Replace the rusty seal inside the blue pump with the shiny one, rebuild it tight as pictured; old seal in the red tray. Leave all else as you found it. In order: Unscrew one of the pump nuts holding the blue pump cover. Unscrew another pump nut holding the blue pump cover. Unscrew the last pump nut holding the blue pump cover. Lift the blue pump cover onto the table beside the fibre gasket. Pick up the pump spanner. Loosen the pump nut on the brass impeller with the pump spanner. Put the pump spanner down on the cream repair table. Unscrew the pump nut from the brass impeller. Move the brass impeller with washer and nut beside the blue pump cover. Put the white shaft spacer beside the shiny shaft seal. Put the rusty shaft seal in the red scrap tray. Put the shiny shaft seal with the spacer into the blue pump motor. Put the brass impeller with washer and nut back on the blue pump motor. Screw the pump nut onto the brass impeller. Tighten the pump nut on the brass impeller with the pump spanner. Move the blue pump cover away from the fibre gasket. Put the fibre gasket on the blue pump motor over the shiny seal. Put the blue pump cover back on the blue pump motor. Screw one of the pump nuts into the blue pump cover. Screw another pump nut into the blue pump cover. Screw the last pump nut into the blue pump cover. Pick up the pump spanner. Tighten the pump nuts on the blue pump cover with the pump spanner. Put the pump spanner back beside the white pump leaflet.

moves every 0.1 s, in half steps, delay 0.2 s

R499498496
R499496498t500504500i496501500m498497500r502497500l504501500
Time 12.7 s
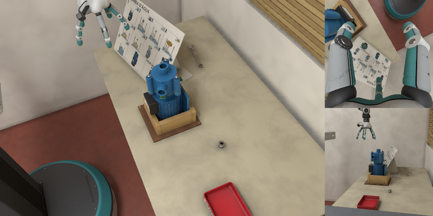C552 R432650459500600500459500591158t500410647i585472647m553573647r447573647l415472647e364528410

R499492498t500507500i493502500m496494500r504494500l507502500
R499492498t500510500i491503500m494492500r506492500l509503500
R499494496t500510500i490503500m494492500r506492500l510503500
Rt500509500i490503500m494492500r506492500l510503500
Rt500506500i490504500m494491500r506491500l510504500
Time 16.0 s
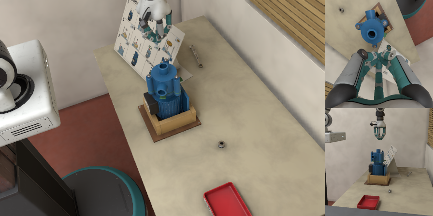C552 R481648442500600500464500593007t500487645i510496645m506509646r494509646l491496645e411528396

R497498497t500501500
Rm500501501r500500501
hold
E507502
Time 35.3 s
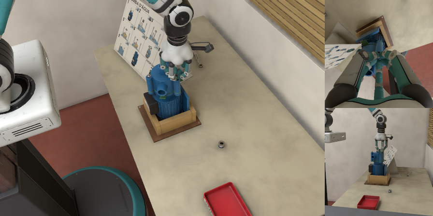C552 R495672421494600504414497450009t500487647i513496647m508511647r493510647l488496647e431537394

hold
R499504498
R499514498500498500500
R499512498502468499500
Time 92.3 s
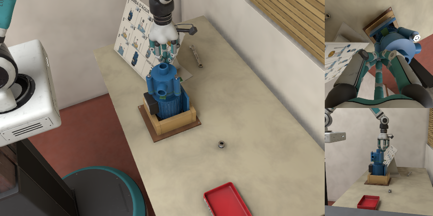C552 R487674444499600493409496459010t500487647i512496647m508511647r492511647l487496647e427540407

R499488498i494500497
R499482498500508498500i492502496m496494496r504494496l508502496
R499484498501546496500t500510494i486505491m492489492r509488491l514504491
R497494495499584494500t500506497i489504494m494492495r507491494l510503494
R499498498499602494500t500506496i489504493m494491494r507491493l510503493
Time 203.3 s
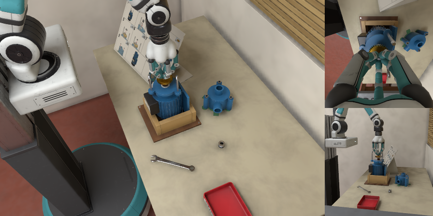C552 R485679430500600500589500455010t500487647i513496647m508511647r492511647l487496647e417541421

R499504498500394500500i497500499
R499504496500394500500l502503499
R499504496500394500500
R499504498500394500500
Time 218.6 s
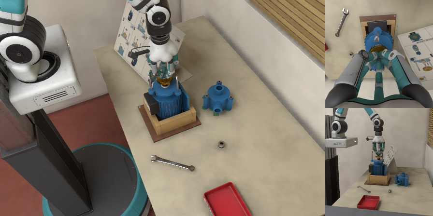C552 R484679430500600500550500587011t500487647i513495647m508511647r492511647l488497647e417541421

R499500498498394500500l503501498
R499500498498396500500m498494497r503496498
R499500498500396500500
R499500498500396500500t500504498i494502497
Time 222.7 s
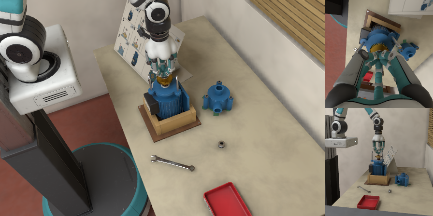C552 R484676430500600500595499470006t500488646i510496646m506508646r493509646l489496646e414540421

R498498500500604500500
R496498499500604500500
R499498498500606500500
R499498498500606500500r503496497
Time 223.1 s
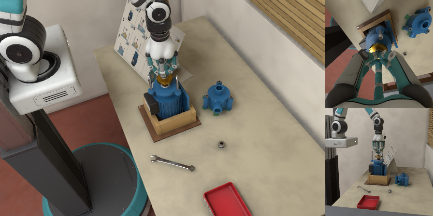C552 R485676430500600500547500412006t500488646i510496646m506508646r493509646l489496646e415540420

R499498498500604500500
R498498500500604498500m497497498r503496498
R498498500500604498500t500503499
R498498500500604500500
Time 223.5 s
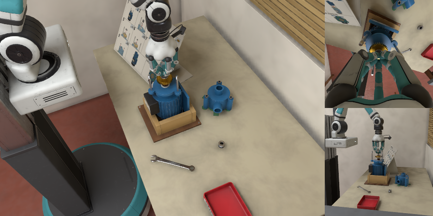C552 R484676430500600500471500404006t500488646i510496646m506508646r493509646l489496646e415540420

R499498498500604500500
R499498498500574500500
R499498498500532500500t500502499
Rl502501498
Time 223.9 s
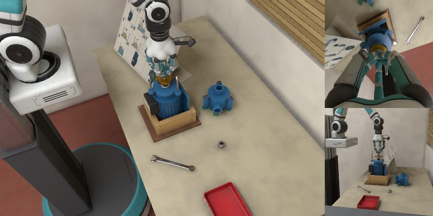C552 R484676430500600500412500452006t500489646i510496646m506509646r493509647l489497646e414540420

hold
hold
R498504500
R498512500
R499512498500470500500i498502498
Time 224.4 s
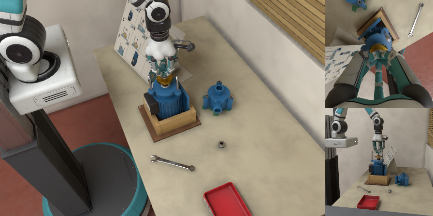C552 R484676430500600500406500465006t500489646i510496646m506509646r493508647l489496645e414540420

R499506498500426500500
R499502498500402500500t500504498i494502496m495494496r505493495l506503497
R499502498500396500500
R499502498500394500500m496494496
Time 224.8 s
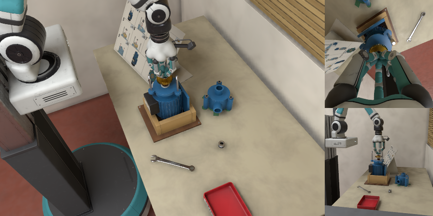C552 R484678430500600500418500443006t500489646i511497646m506509646r493508647l489496645e416540421

R499502498500394500500l506503497
R499502498500394500500i493502497
R498502500500394500500l507503497
R498502500500394500500
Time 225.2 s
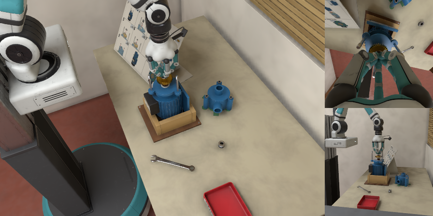C552 R485678430500600500481500402004t500489646i510497645m506508646r493508646l489496645e415540421

R499502498500394502500
R499504498500394502500
R497504497500392500500
R497502497500392500500
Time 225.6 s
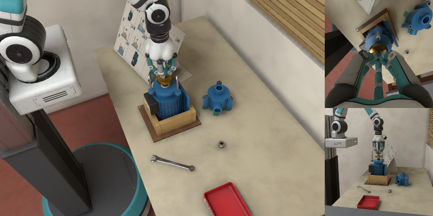C552 R485677430500600500556500417004t500489646i510497646m506508646r493508646l490496646e415540421

R497504497500394500500
R497504497500394502500r505494496
R497502497500394502500
R497504497500394500500
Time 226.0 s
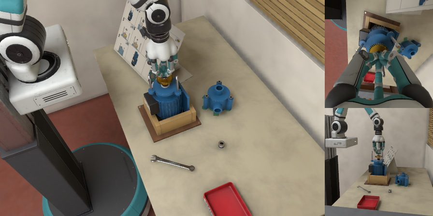C552 R485677431501600500598499481004t500489646i510497646m506508646r493508646l490496646e415540421

R497504497500394500500
R497504497500394500500
R499504498500394500500
R499504498498394500500
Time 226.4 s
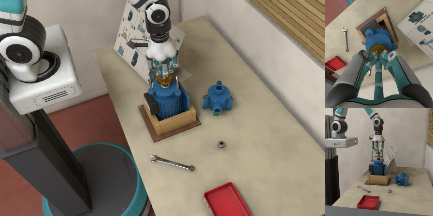C552 R485677431500600500583499555005t500489646i510497646m506508646r493508646l490496646e415540421

R497504497498394500500
R499504496500394500500
R499504496500394500500
R499504498500394500500
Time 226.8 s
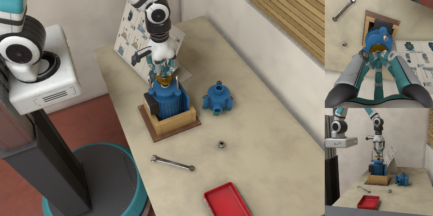C552 R484677431501600500520500598005t500489646i510497646m505508646r493508646l490496646e415540421

R499504498500394500500
R499504498498394500500
R499504498498394500500
R499504498500394500500
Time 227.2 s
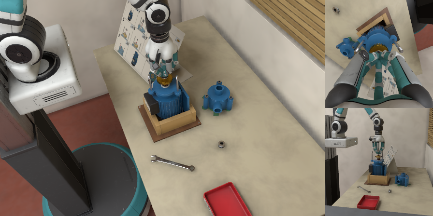C552 R484677431500600501446500584005t500489646i510497646m505508646r493508646l490496646e415540421

R499504496500396500500
R499504498500428500500
R499504498500470500500
hold
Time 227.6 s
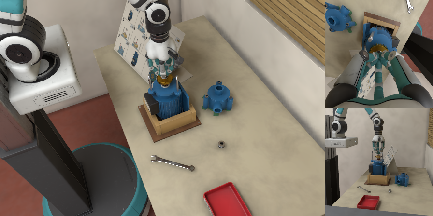C552 R484677430500600500402500522005t500489646i510497646m505508646r493508646l490496646e415540421

hold
R499494498
R499488498500506500500
R499488498500542500500t500504498i493502496
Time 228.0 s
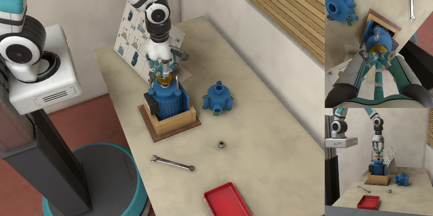C552 R484677430501600500400501509005t500489646i510497646m506508646r493508646l490496646e415540421

R499494498500582500500t500505498i492503496m495493496r506493495l508503496
R498498500500598500500t500506497i490503495m494492495r507492494l509503495
R498498500500564500500t500507496i489504494m494491494r507491493l510504494
R499498498500524500500t500500501i501500501m501501501r500501501l499500501
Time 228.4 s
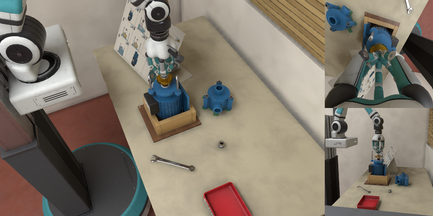C552 R484676430500600500408500539004t500489646i510497646m506508646r494508646l490497646e414540420

hold
hold
R499500498500482500500r501499499
R500500500500476500500
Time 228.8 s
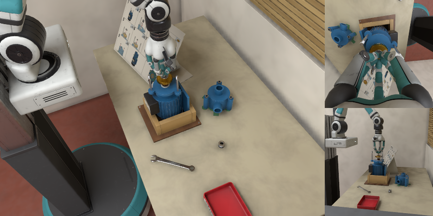C552 R484676430500600500423500564007t500488647i511497647m507510647r493510647l489496647e414540420

R500500500502520500500
R499498498502574500500t500501499
R497498497500600500500
R499500498500604500500
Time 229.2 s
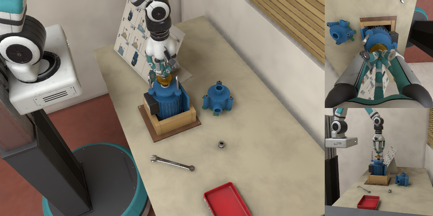C552 R485676430500600500422500563008t500488647i512497647m507510647r493510647l488496647e414540420

R498500500500604500500
R499498498500604500500
R499498498500604500500
R499498498500604500500
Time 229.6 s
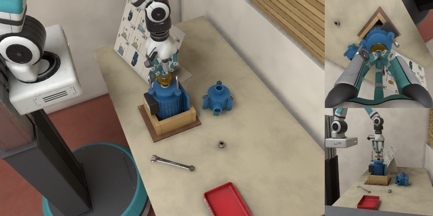C552 R484676430500600500486500599008t500488647i512497647m507510647r493510647l488496647e414540420

R498498500500604500500
R500498500500606500500
R499500498500606500500
R499500498500604500500
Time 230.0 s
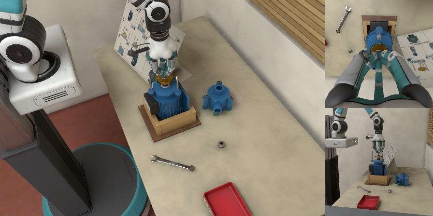C552 R484676430500600500560500580008t500488647i512497647m507510647r493510647l488496647e414540420

R499498498500604500500
R498498500500604500500
R498498500500604500500
R499500498500604498500
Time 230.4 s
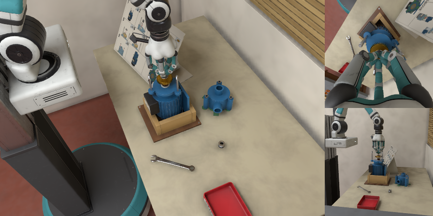C552 R484676430500600500599500515008t500488647i512497647m507510647r493510647l488496647e414540420

R499500498500606498500
R499498498502606500500
R499498498502604500500
R499498498500604500500
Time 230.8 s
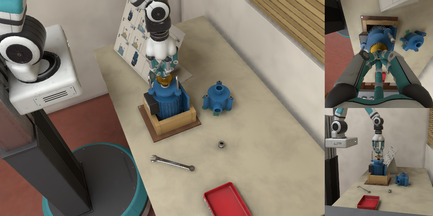C552 R484676430500600500580500441008t500488647i512497647m507510647r493510647l488496647e414540421

R498498500500604500500
R500498500500604500500
R499500498500604500500
R499500498500604500500
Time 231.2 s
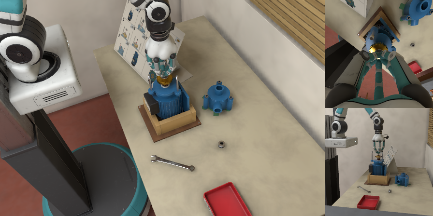C552 R484676430500600500516500401008t500488647i512497647m507510647r493510647l488496647e414540420

R499498498500606500500
R499498498500606500500
R498498500500604500500
R498498500500584500500
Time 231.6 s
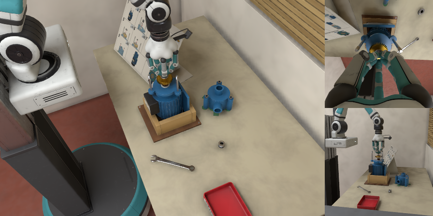C552 R485676430500600500441500419008t500488647i512497647m507510647r493510647l488496647e414540420

R499498498500544500500
hold
hold
hold
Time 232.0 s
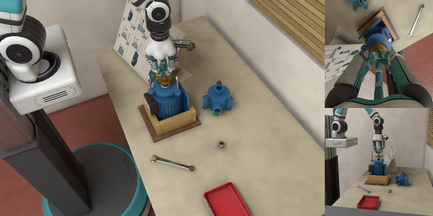C552 R484676430500600500407500464008t500488647i512497647m507510647r493510647l488496647e414540420

R498508500
R498516500500494500500
R499512498500458500500
R499504498500418500500
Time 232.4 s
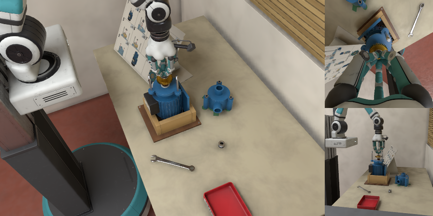C552 R484676430500600500406500465008t500488647i512497647m507510647r493510647l488496647e415540420

R499504498500398500500i498500499m499498499l502500499
R499504498500394500500
R499504498500394500500t500502499
R499504498500394500500m499498498
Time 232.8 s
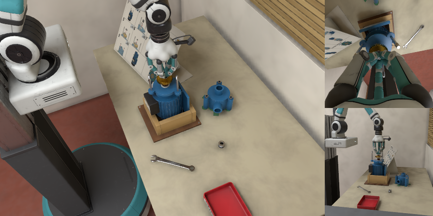C552 R485677430500600500435500424008t500488647i512497647m507510647r493510647l488496647e416541421

R498504500500392500500m499497498r502498498l503501499
R496504499500392500500i497500498
R497504497500394500500t500503499
R499504498500394500500r502498499l503501499
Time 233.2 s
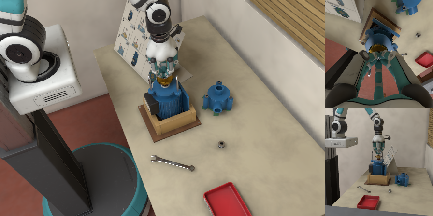C552 R485677430500600500507500400008t500488647i512496647m507510647r493510647l488496647e416541421

R499502498500394500500
R499502498500394500500i496501499
R499504498500394502500m498497499r502497499l504501499
R499504498500394502500r502498499
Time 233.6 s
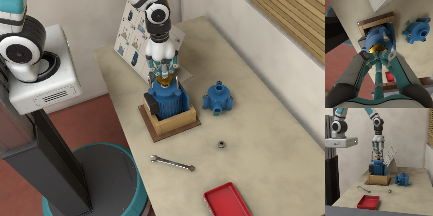C552 R485677430501600500575499434007t500488647i512496647m507510647r493510647l489497647e415540421

R499504498500394500500t500503498m498496498l504501498
R499504498500394500500m498496498r502497498
R499504498500394500500t500504498i496501498r502498499
R499504498500394500500m497496498
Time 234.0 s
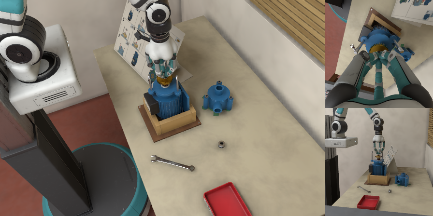C552 R485677430500600500600500506007t500488647i511496647m507510647r493510647l489497647e415540421

R497504497500394500500i495501497r501499499
R499504498500394502500m497495497r501498499
R499504498500394502500
R499504498500394500500l504500498
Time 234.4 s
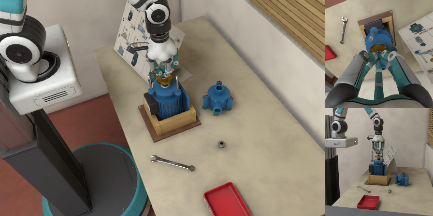C552 R485677430501600500566500575007t500489647i511497647m507510647r493510647l489497647e415540421

R497504497500394500500
R499504498500394500500r502498498
R499504498500394500500i498500499
R499504498500394500500i499500500m498495497r503498498
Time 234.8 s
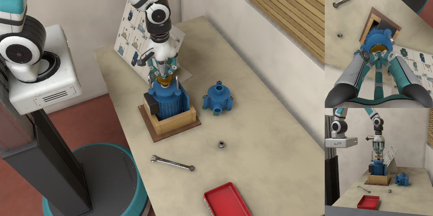C552 R484677430500600500495500600007t500489647i511497647m506509647r492510647l489497647e415540421

R499504498500394500500r503497498
R499504498500394500500r502498499
R497504497500394500500r502498499l504500497
R497504497500402500500i499500499
